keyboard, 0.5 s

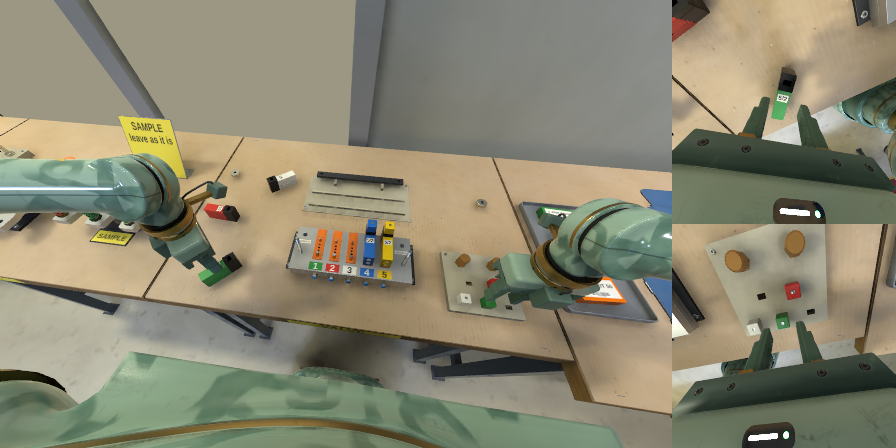R 315 423 133, 0 100 0, 99 0 -14, 34. L -258 418 208, 0 100 0, 63 0 -78, 40. Base. Camera 494, 0 82 58, 100 0 0

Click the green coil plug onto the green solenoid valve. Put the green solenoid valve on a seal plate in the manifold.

R> f3 L> a1 f3
